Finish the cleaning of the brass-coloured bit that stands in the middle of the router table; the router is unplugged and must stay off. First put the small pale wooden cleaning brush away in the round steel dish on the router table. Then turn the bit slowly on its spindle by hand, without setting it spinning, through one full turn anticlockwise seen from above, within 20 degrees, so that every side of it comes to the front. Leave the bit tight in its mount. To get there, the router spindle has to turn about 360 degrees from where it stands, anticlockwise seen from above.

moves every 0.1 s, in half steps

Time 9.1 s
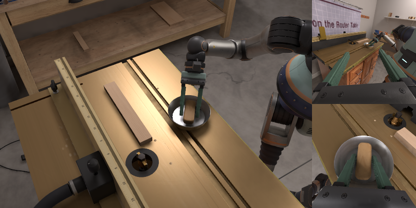C547 R525701419487568428402500518047e586692496 L650647330412507546544477587080e734677356

hold
hold
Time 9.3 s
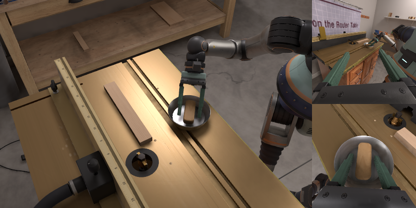C547 R525701419487568428402500518056e586692496 L650647330412507546544477587080e734677356

R500484506
R501464514
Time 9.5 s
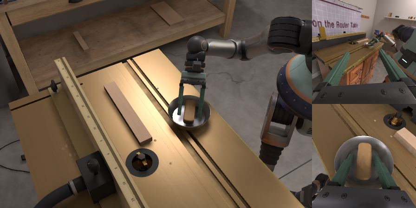C547 R525700420487568428402500518056e586692497 L650647330412507546544477587080e734677356

R497440516503510490500
R489422511509522475500
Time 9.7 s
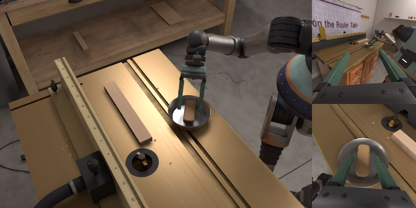C547 R525693422487569429402502521056e583689498 L650647331412507546544477587080e734677356

R476426493514530467500
R464442476516538463500
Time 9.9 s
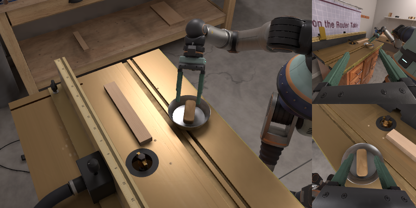C547 R522685421488574434406512531056e572683500 L650647331412507546544477587080e734677356

R462460462516542461500
R459474456516544461486
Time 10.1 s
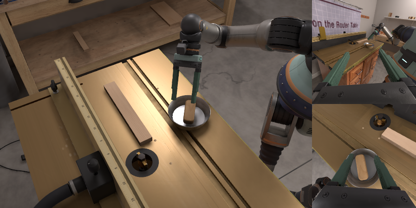C547 R518680417489579440414523546056e559676498 L650647330412507546544477587080e734677356

R461486454516546465500
R461492454518548467500
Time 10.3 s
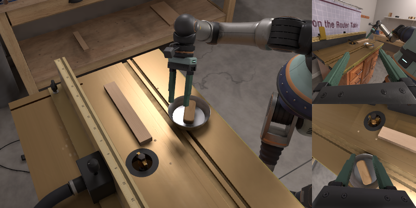C547 R514679412491584447427531561042e549669494 L650647330412507546544477587080e734677356

R463498456518548471500
R463500454518550473500
